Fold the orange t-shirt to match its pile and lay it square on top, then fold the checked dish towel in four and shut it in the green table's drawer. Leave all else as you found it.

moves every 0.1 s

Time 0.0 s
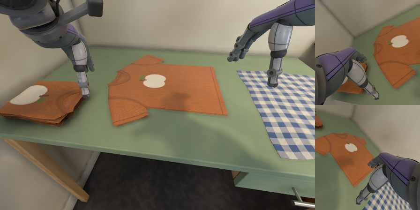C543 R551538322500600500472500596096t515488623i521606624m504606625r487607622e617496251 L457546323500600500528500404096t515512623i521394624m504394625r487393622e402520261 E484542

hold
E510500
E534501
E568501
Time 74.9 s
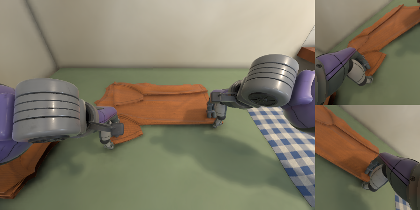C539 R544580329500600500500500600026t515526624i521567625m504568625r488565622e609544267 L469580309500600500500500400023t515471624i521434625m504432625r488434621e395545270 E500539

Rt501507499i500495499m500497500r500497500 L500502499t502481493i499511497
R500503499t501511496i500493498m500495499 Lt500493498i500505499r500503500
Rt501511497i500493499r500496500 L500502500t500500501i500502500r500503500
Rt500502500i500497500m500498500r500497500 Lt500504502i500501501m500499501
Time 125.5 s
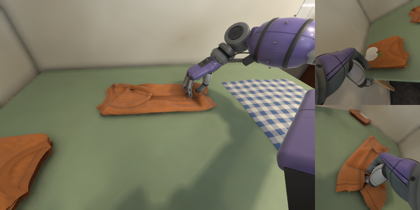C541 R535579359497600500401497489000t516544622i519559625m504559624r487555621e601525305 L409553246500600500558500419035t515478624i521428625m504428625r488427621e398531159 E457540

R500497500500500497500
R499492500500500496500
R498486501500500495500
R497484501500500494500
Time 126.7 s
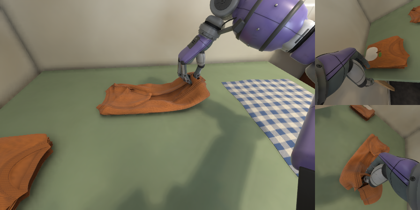C541 R530562358524597502404524490000t515543622i519559625m504558624r487555621e591530314 L409553246500600500558500419035t515478624i521428625m504428625r488427621e398531159 E457540

R487486499501500491500t504526486
R487487499501500491500
R486488499501500491500
R485489499501500491500
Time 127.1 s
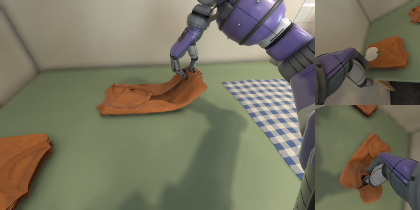C541 R525556358536593503407536490000t515543622i519559625m504558624r487555621e582533321 L409553246500600500558500419035t515478624i521428625m504428625r488427621e398531159 E457540

R484490499501499491500
R483490499501499491500
R483490499501500491500e474493512
R482491498501500490500e475489510
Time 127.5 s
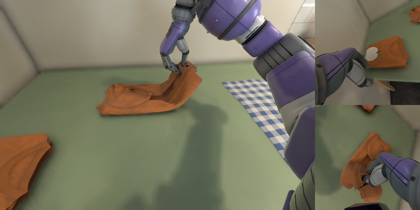C541 R519552357548588505413548490000t516543622i519559625m504558624r487555621e570533327 L409553246500600500558500419035t515478624i521428625m504428625r488427621e398531159 E457540

R482493498501500490500e477486508
R481495498501500491500e478483507
R481497499501500492500e481480505
R482498499501500492500e481482504
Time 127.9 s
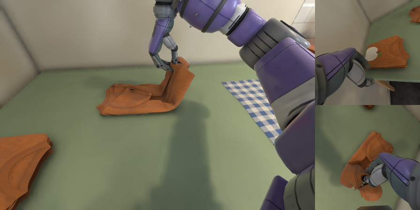C541 R512549357559580506420559491000t516543622i519559625m504558624r487555621e561526330 L409553246500600500558500419035t515478624i521428625m504428625r488427621e398531159 E457540

R482499499501500492500e478486504
R482500498501500492500e477488504
R482501498501500493500e478490503
R481501498501500493500e477489502
